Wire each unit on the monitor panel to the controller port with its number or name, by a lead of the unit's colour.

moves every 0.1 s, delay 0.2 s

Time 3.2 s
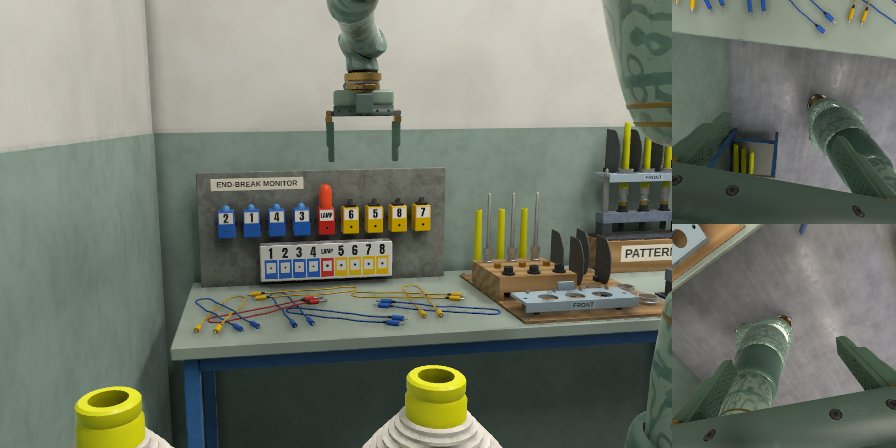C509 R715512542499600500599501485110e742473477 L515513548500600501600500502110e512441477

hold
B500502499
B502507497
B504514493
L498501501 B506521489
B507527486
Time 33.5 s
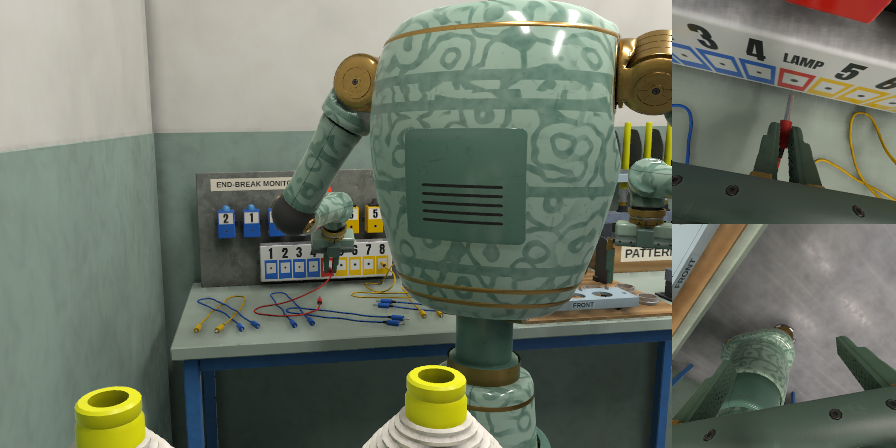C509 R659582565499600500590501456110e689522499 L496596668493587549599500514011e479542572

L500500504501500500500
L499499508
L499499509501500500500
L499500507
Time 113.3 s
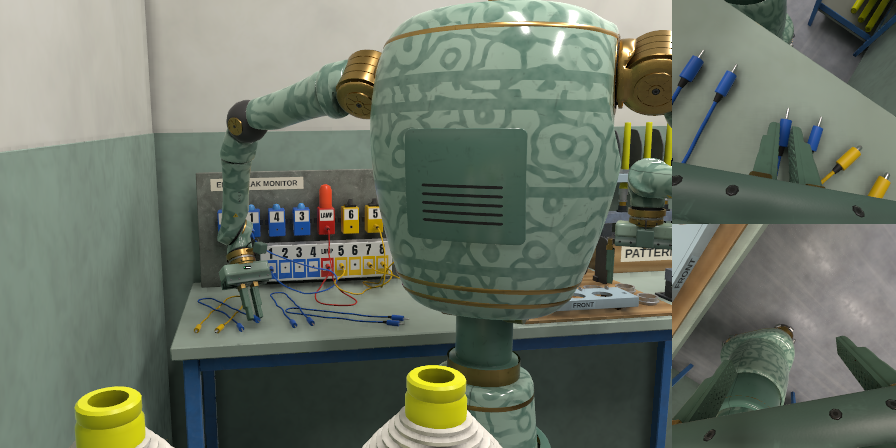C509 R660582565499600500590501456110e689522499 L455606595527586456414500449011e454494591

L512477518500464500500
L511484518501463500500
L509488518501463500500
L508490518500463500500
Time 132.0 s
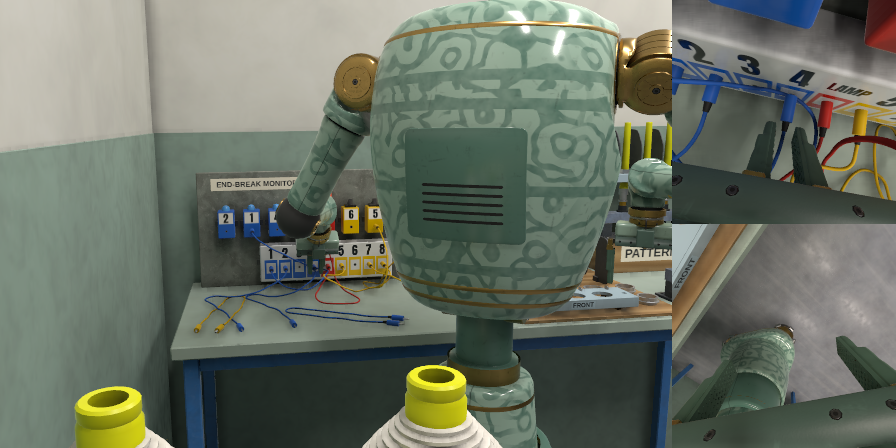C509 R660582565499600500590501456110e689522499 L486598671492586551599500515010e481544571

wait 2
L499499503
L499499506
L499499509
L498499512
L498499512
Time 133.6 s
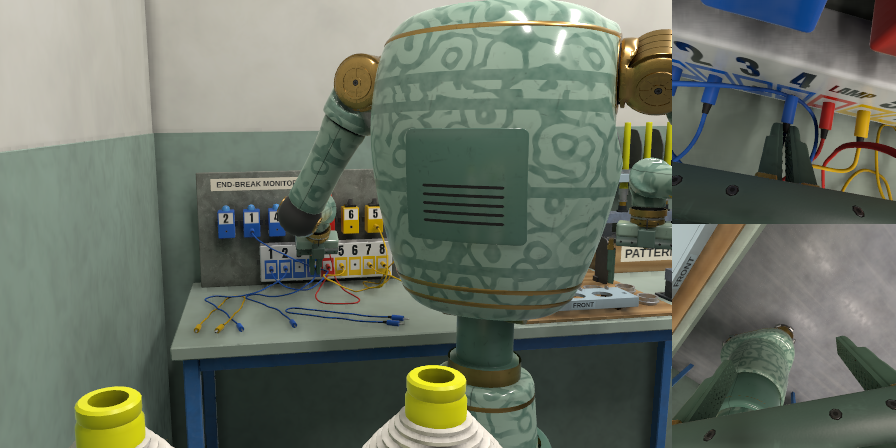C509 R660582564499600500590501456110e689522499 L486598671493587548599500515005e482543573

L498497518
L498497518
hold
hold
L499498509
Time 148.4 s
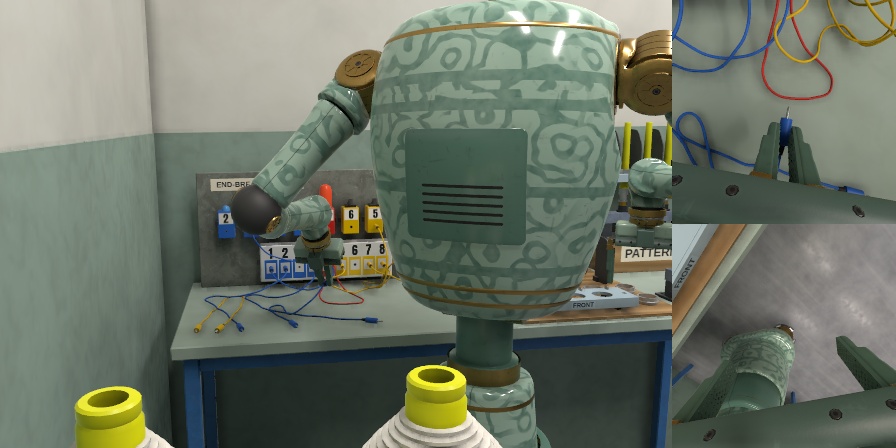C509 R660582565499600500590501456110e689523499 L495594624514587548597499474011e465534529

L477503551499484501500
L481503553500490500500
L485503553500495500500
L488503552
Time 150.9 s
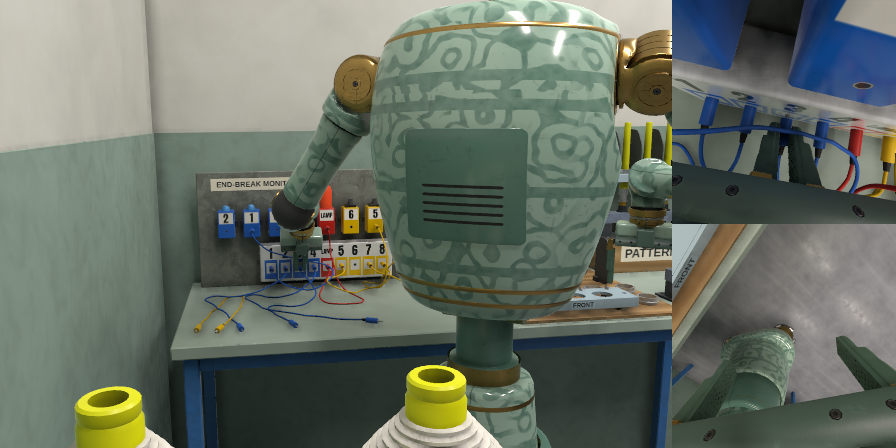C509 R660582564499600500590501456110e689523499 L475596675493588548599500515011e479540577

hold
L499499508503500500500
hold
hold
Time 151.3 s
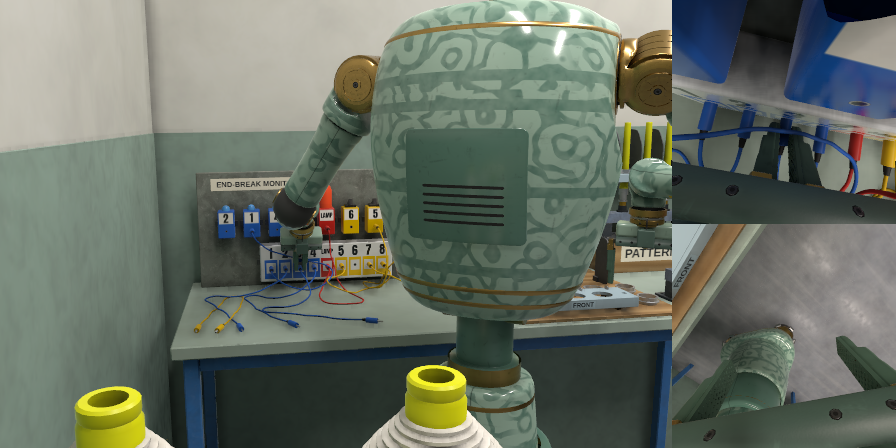C509 R660582564499600500590501456110e689523499 L475596676493588547599501514011e479540578

L499499503
L500499499
hold
L501499499501500500510
hold
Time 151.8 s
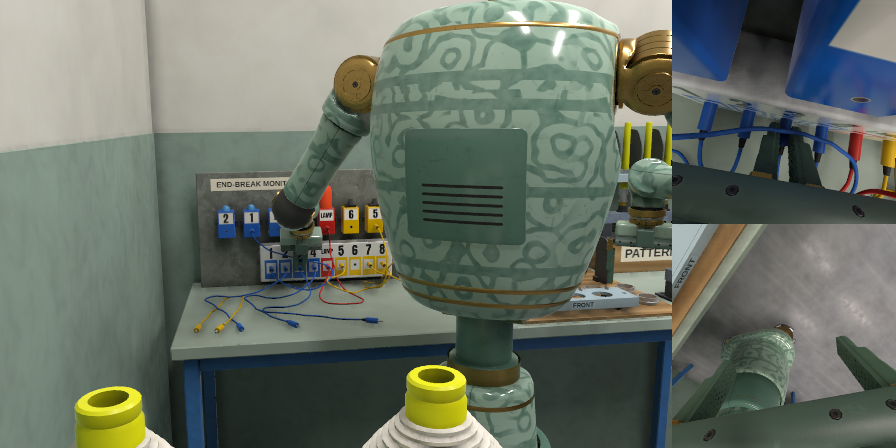C509 R660582565499600500590501456110e689523499 L475596676493587548599500514011e479540577

hold
hold
L500498498
L501491491
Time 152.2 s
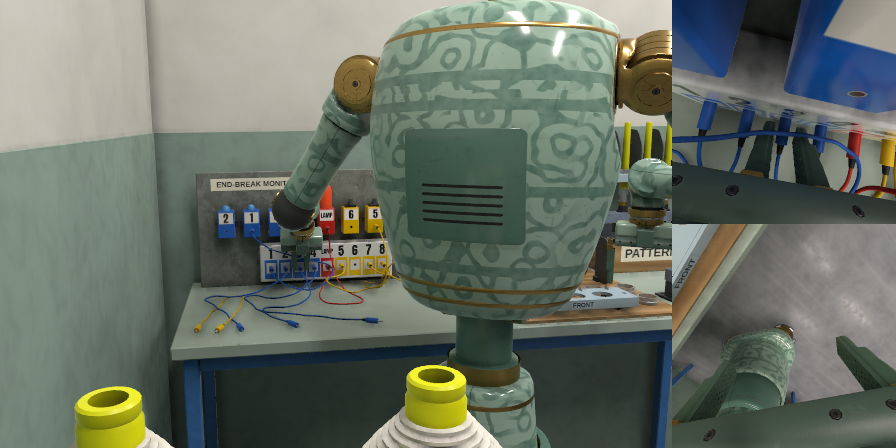C509 R660582565499600500590501456110e689523499 L475596676493587549599500514021e479540576

L501483481500502500500
L502477465500509500500
L502474453500517500500
L502479449500529500500e464483452
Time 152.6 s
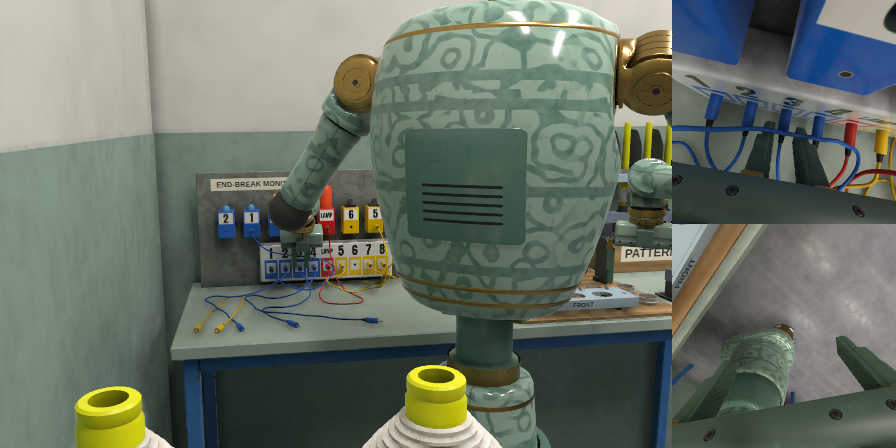C509 R660582565499600500590501456110e689523499 L476593672493587549599500513021e476541572

L502487452500538500500
L502493457500541500500
L502496460500542500500e476475477
L501499462500543500500e483480485
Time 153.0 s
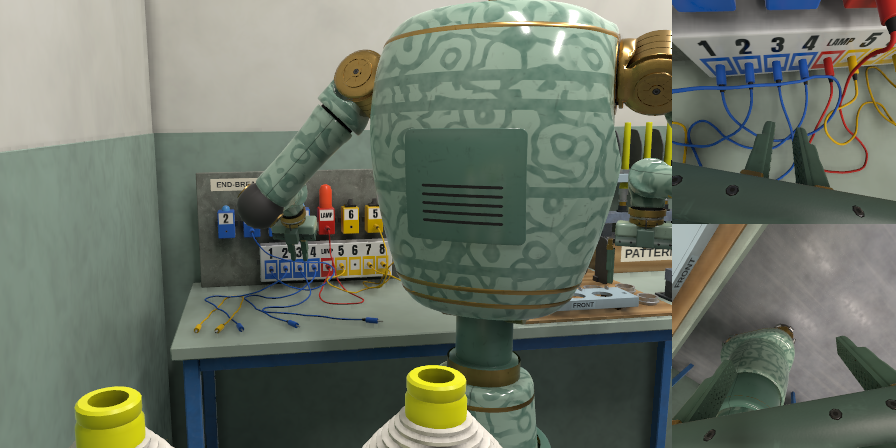C509 R659582565499600500590501456110e689523499 L477584651512587549597501475021e462534552

L500501463500543500500e487483492
L500502465500543500500e490486498
L500504466500542500503e492489503
L500506466500543500500e493490507
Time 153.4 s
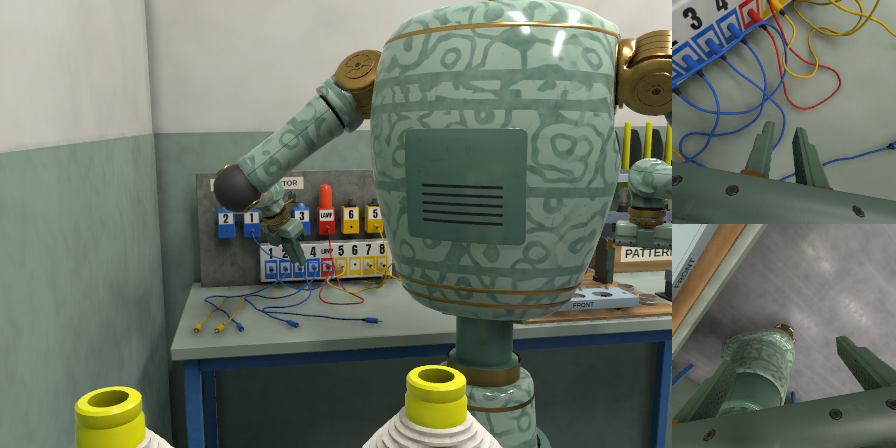C509 R660582565499600500590501456110e689523499 L478583635537587533564502423021e454525545

L499507466499543500500e494491510
L498509466499542500500
L497510467499542500500
L496512466499543501500
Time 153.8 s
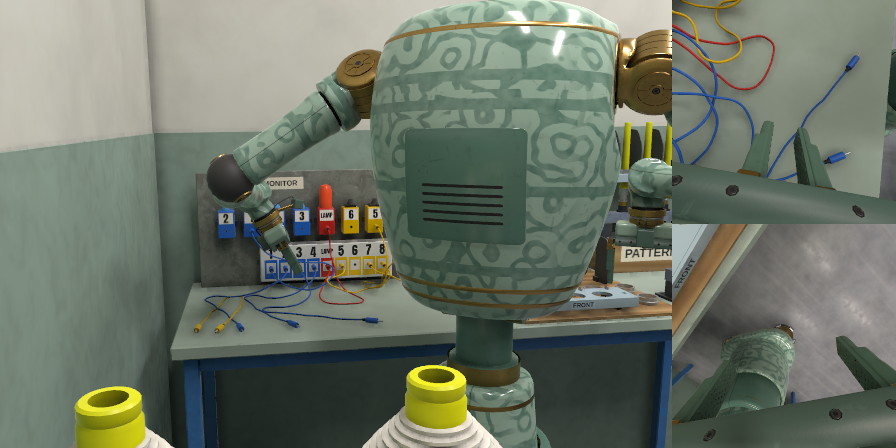C509 R660582565499600500590501456110e689522499 L478586620549587505506503400024e451521547

L496516466499542501500
L496523464499539500500
L496529466499534500500
L497529476500522500500e511517496
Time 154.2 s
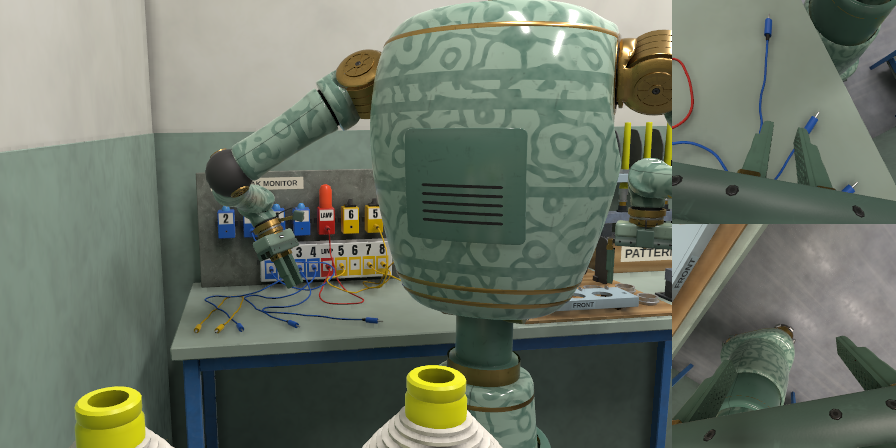C509 R660582565499600500590501456110e689522499 L477591606542588475446502416024e450519551

L498524488
L500514495
hold
hold
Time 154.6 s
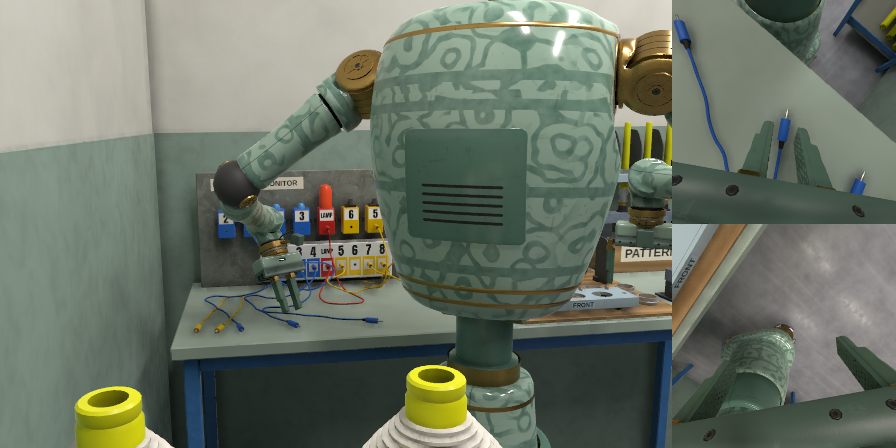C509 R660582565499600500590501456110e689523499 L476603595531587463421502439024e454525550

hold
L499503500498500500500
L499507499496499499500
L500510499496499499500
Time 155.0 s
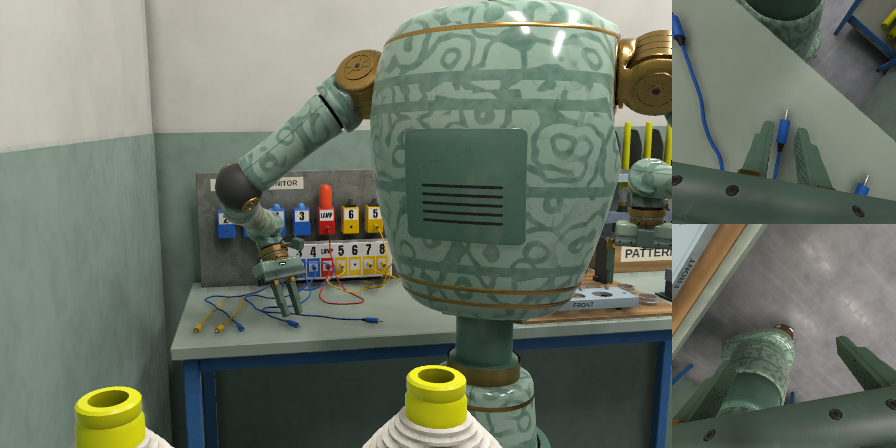C509 R660582565499600500590501456110e689523499 L476605595531587463421502438024e455526550

L500511499
L500509499
L500505499
L500502500
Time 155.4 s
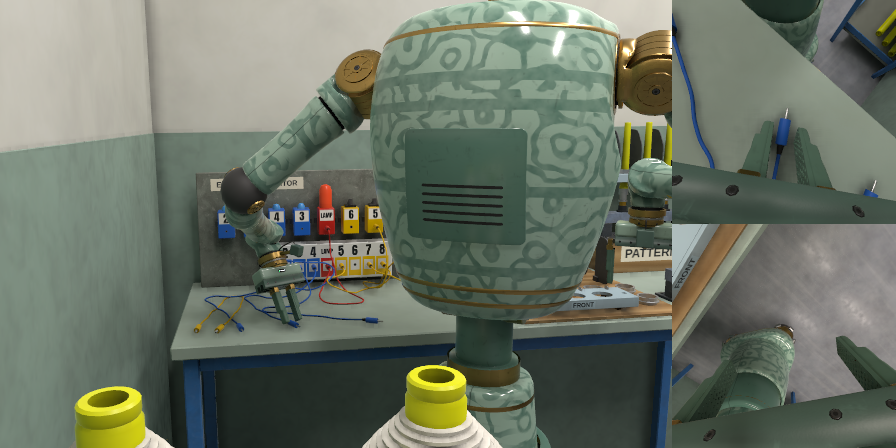C509 R660582565499600500590501456110e689523499 L476609595533585459422500438024e457528553

hold
hold
L500500500500500500476
hold
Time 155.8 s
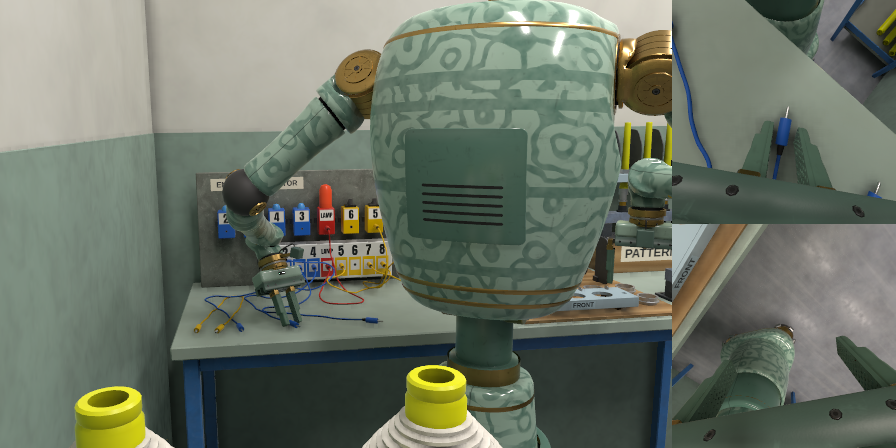C509 R660582565499600500590501456110e689523499 L476610595532585459422500438024e457529553

hold
hold
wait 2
L500488501
L499476505501498500500
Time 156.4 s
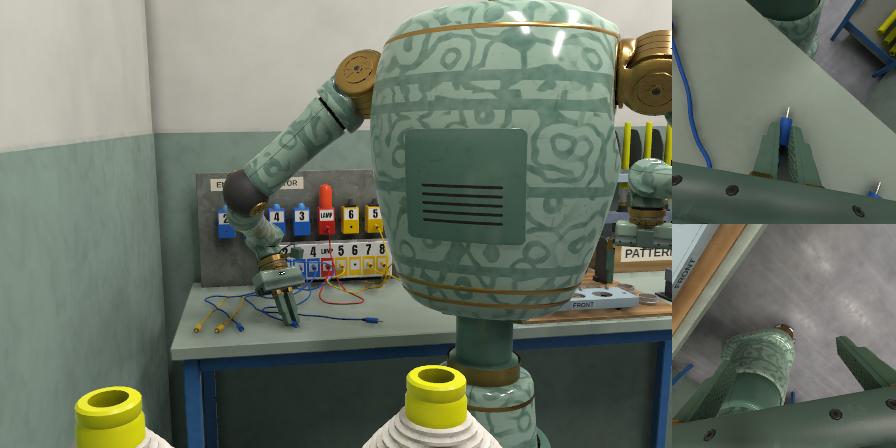C509 R660582565499600500590501456110e689523499 L476610595532585459422500438011e457529553

L498466514501487500500
L497461522500476500500
L497465525500468500500e489484494
L497472526500464500500e494491489
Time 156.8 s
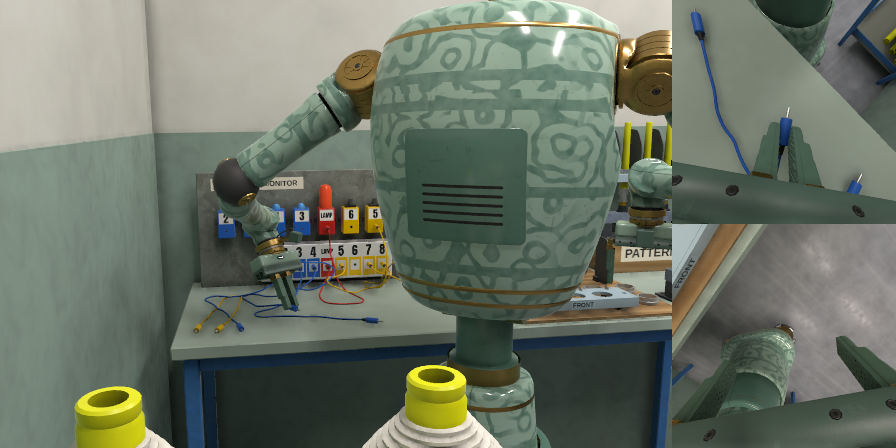C509 R660582565499600500590501456110e689523499 L475599599537586465430500428011e453523552

L497478525500462500500
L497482524501463500500
L496483525501463500500
L496484525501463500500
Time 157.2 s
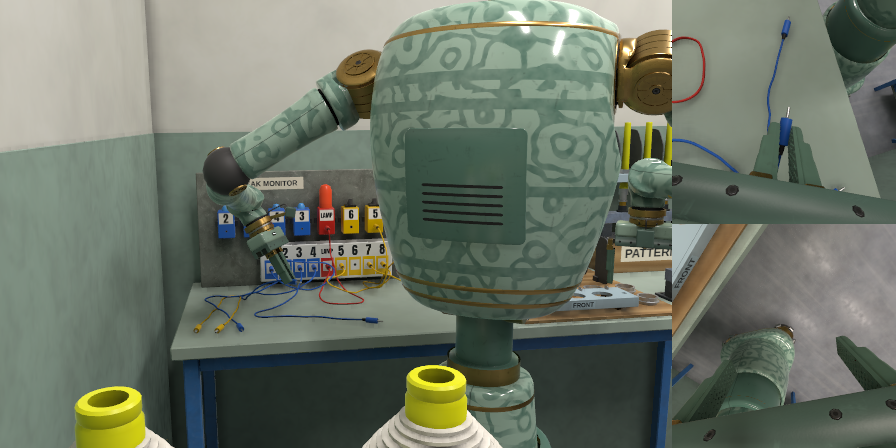C509 R660582565499600500590501456110e689522499 L474587610550586488476500403011e449518548

L496486525501463500500
L495487525500463500500
L494486526500463500500
L494487526500463500500e503504491
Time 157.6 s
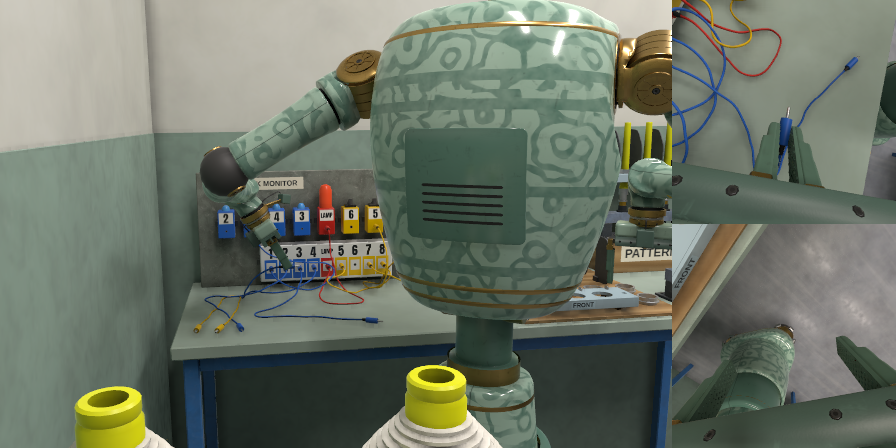C509 R660582565499600500590501456110e689522499 L472582619549586513524501403011e450518541

L494488527501463501500
L494488528501462501500
L493488529500462500500
L493489531500463500500e503506514
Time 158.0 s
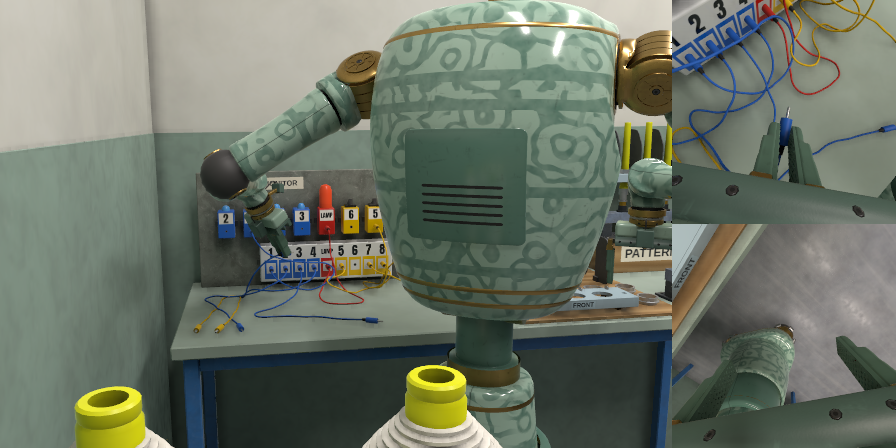C509 R660582565499600500590501456110e689523499 L469576632532586539576501435011e450519538

L492490534500463500500e505509523
L491490537500464500500e505508532
L491491544500469500500
L491492548500476500500
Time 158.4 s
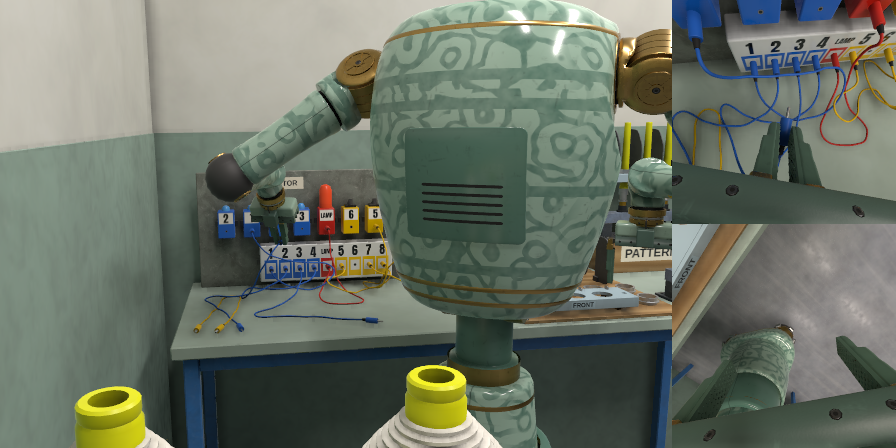C509 R660582565499600500590501456110e689522499 L466571646507586550599500485011e451521544

L492495539500486500500
L495498526
L498499512
L499499503
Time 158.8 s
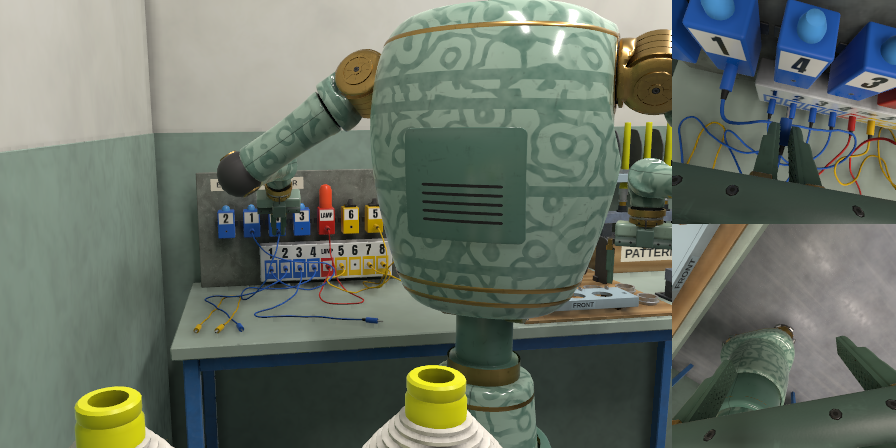C509 R660582565499600500590501456110e689522499 L462568664493586550599500515011e453521563

hold
hold
hold
hold
L501500499
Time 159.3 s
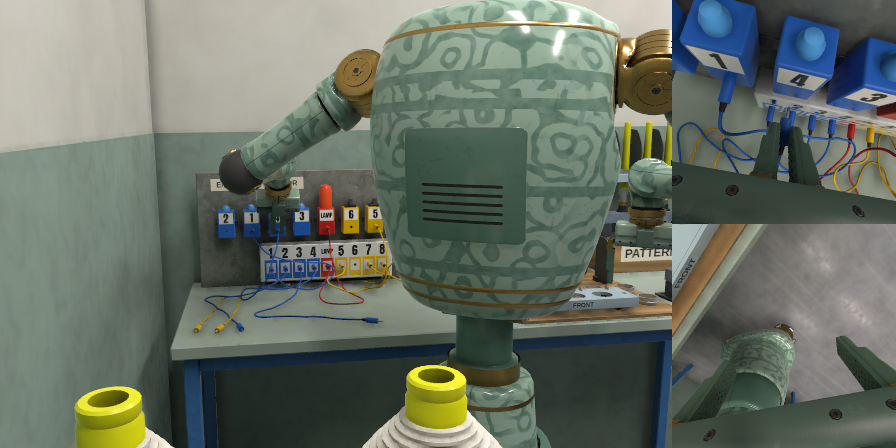C509 R660582565499600500590501456110e689522499 L461568666493586550599500514011e453520566

L502501499
hold
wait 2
L498499505
L497499510
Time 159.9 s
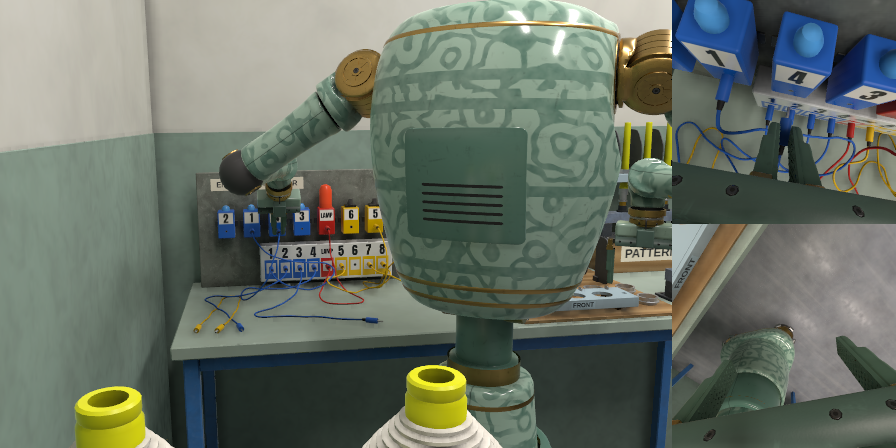C509 R660582565499600500590501456110e689522499 L462569665493586550599500514011e454520566

L498499510
L499499507
L499499505
L499499506
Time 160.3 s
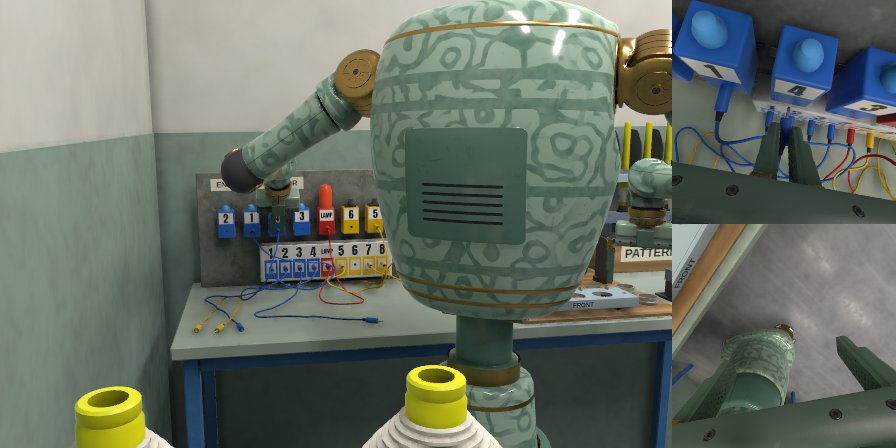C509 R660582565499600500590501456110e689522499 L461569669493586550599500514011e454520569

L499500509
L499499512
L499499511
L498499511
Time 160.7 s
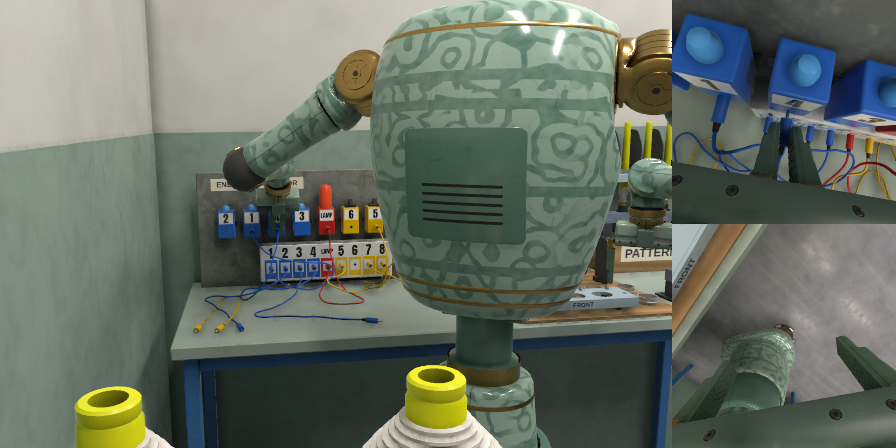C509 R660582565499600500590501456110e689522499 L461568672493586550599500514011e455519572

L498499510
hold
hold
hold
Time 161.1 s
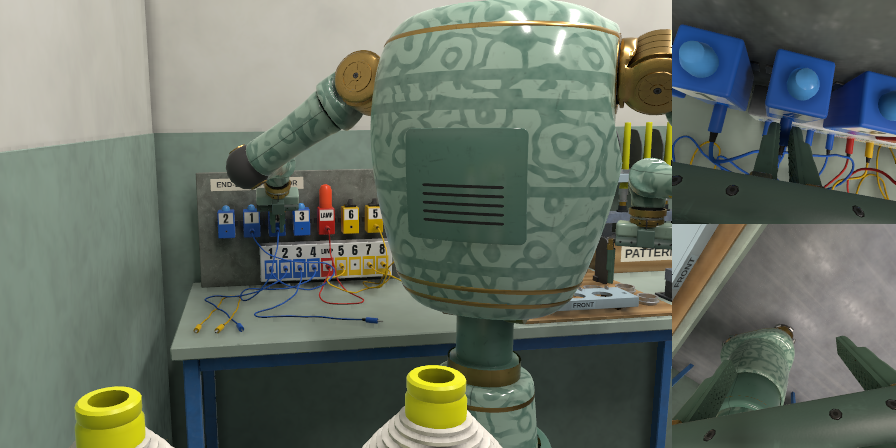C509 R660582564499600500590501456110e689522499 L460569673493587548599500514011e456518575

L499498503
L500498500
L500498499
L500498499502500500510
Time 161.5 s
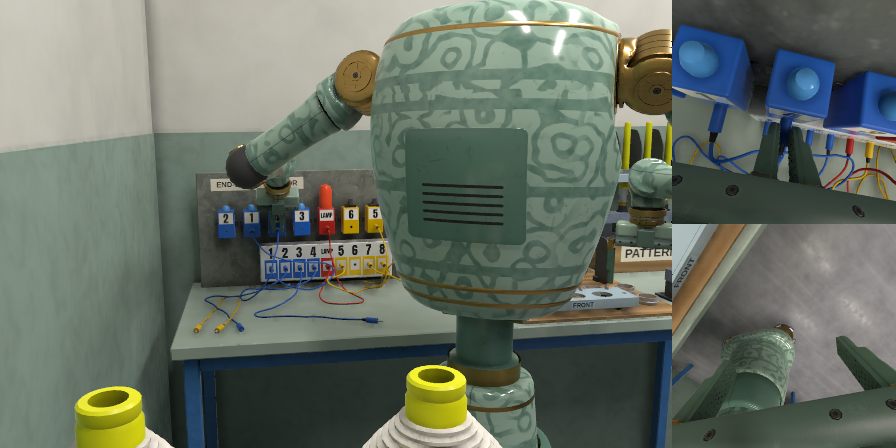C509 R660582564499600500590501456110e689522499 L460569673493587549599500514011e455518575

hold
hold
hold
L501500498
